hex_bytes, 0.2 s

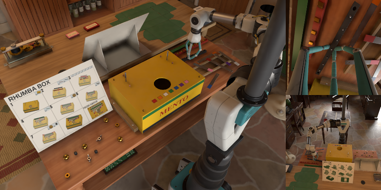R 322 986 1190, 0 100 0, 48 0 -88, 10, tips 0 -20 199, 6 5 197, -3 5 197. Base. Camera 1759, 0 76 66, 100 0 0

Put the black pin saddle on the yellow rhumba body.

8047FB7CC800800800F7680080080080B7F080C7F17EE80D800800800
